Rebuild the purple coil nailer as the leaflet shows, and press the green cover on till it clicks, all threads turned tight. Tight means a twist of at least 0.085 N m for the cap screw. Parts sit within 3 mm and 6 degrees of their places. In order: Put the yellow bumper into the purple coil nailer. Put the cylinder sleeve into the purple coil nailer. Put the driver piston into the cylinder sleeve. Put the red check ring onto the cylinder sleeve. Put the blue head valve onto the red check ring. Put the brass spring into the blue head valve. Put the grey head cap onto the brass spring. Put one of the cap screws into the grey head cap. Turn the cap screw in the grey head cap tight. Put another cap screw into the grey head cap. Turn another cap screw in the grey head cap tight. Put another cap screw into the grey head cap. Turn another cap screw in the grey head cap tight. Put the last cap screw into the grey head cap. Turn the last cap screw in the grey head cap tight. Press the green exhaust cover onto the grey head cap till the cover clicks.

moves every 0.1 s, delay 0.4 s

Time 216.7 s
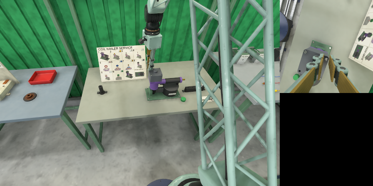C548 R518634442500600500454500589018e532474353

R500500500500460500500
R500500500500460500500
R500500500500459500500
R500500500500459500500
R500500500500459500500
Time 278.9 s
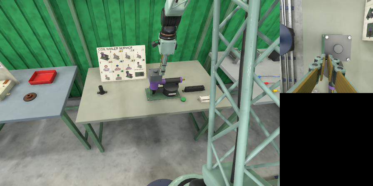C548 R538634426500600499508501600007e543465344

R500500500500533500500
R500500500500517500500
hold
hold
R500500500500499500510
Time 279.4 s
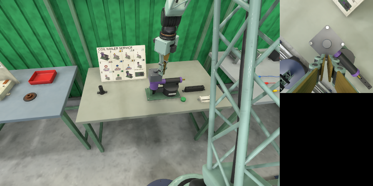C548 R538634426500600500575500566007e543465344

hold
R500500500500500500500
hold
R500500500500498500500
R500500500500485500500
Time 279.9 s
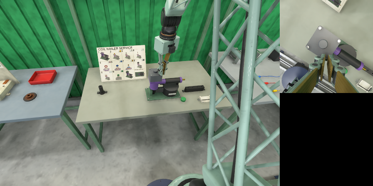C548 R538634426500600500584500555009e543465344

R500500500500469500500
R500500500500460500500
R500500500500459500500
R500500500500459500500
R500500500500459500500
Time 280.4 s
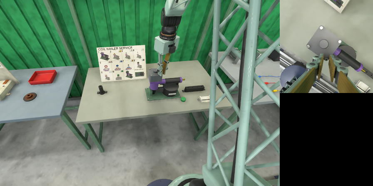C548 R538634426500600500574500567018e543465344

R500500500500460500500
R500500500500460500500
R500500500500460500500
R500500500500459499500
R500500500500459499500
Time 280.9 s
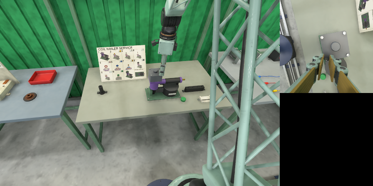C548 R538634426500600500505500600018e543465344

R500500501500459500500
R501500501500460500500
R500500500500460500500
R500500499499460500500
R500500500499460500500
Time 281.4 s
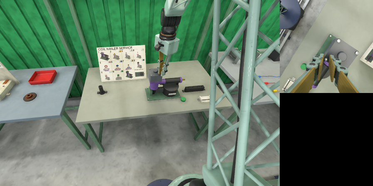C548 R538634426500600500434500575018e543465344

R500501500500460500500
R500500500500459500500
R500500500500460500500
R500500500500460500500
R500500499500460500500
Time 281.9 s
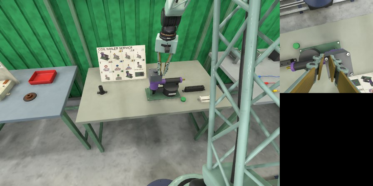C548 R538634426500600500400500508018e543465344

R500500500500460500500
R500500501500460500500
R500500500500459500500
R500500500500459500500
R500500500500460500500
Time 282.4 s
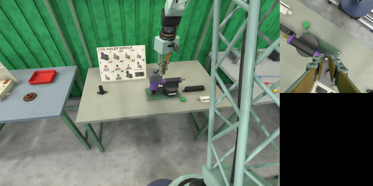C548 R538634426500600500419500442018e543465344

R500500500500460500500
R500500500500460500500
R500500500500460500500
R500500500500460500500
R500500500500459500500
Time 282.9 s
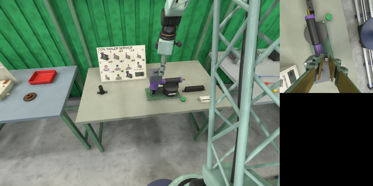C548 R538634426500600500482500402018e543465344

R500500500500459500500
R500500500500460500500
R500500500500464500500
R500500500500478500500
hold
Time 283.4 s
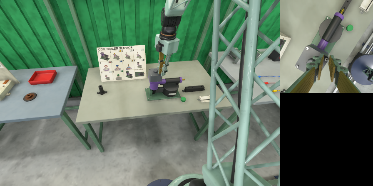C548 R538634426500600500556500417018e543465344

hold
R500500500500501500482
hold
R500500500500500500500
hold
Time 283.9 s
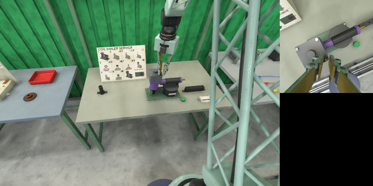C548 R538634426500600500589500455018e543465344

R500500500500504500500
R500500500500519500500
R500500500500534500500
R500500500500539500500
R500500500500540500500
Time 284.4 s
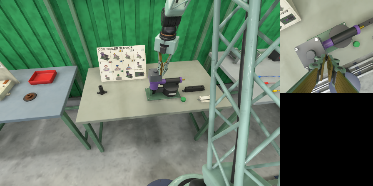C548 R538634426500600500589500454008e543465344

R500500500500540500500
R499500500500541500500
R499500501500541500500
R499500501500540500500
R500500501501540500500
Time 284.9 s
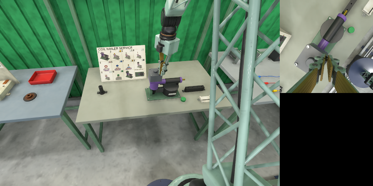C548 R538634426500600500543500410007e543465344

R500500501501541500500
R499500501500541500500
R499500501500540500500
R499500501501540500500
R500500501501540500500
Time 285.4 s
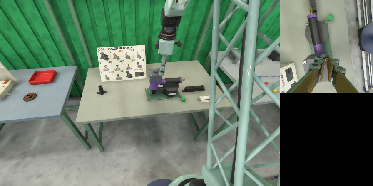C547 R538634426500600500467500406007e543465344

R500500501500540501500
R500500501500540501500
R500500501501541500500
R500500501501541500500
R500500501500540500500
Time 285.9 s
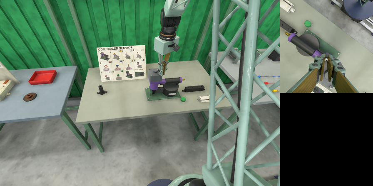C548 R538634426501600500411501455007e543465344

R500500501500540500500
R500500501501541500500
R500500501501541500500
R500500501500540500500
R500500501500540500500
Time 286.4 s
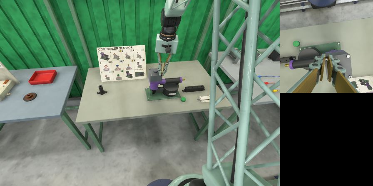C548 R538634426500600499405500531007e543466344

R500500501501541500500
R501500501501541500500
R501500501500540500500
R501500501500540500500
R500500501501541500500
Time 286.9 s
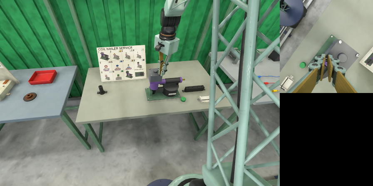C548 R538634426500600500454500589007e543465344

R500500501501541500500
R500500501501540500500
R501500501500540500500
R501500500500541500500
R500500500501534500500
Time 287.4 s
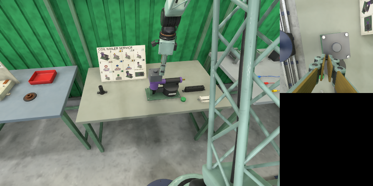C548 R538635426500600500521500598007e543466344

R500500500501518500500
R500500500500505500500
hold
hold
R500500500500500500510
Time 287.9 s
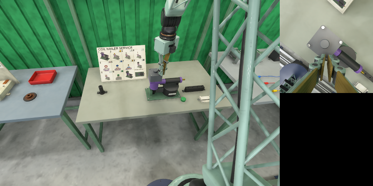C547 R538635426500600501583499555007e543465344

hold
hold
hold
hold
hold
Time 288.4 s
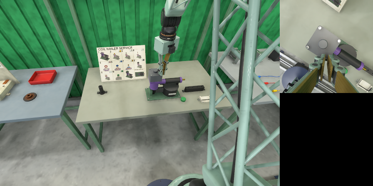C548 R538635426500600500584500554009e543465344

R500500500500493500500
R500500500500478500500
R500500500500465500500
R500500500500459500500
R500500500500459500500
R500500500500459500500
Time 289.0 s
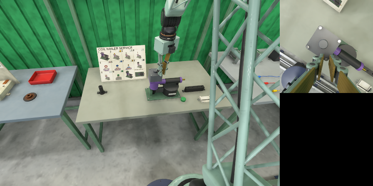C548 R538635426500600500579500561018e543465344

R500500500500460500500
R500500500500460500500
R500500500500460500500
R500500500500460500500
R500499500500460500500
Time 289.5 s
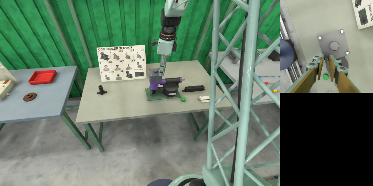C548 R538635426500600500515500599018e543465344

R500499501500459500500
R500500501500459500500
R500501500500459500500
R500500499500460500500
R500500500500460499500
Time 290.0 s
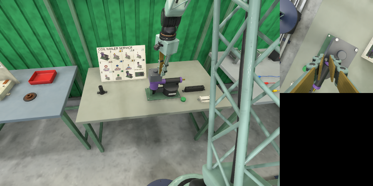C548 R538634426500600500442500581018e543465344

R500500500500460499500
R500500500500460500500
R501500500500459500500
R501500500500460500500
R500500500499459500500
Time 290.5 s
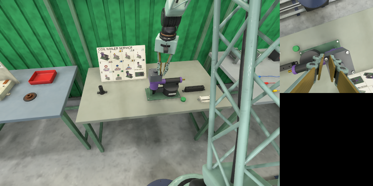C548 R538635426500600500402500517018e543465344

R500499500500459500500
R499500501500460500500
R500500499500460500500
R500501500500459500500
R500500500500459500500
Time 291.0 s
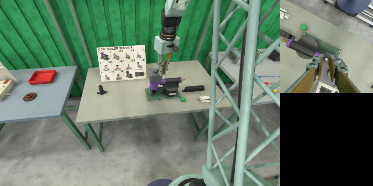C547 R538634426500600500418500443018e543465344

R500500500500460500500
R500500500500460500500
R500500500500460500500
R500500500500460500500
R500500500500459500500
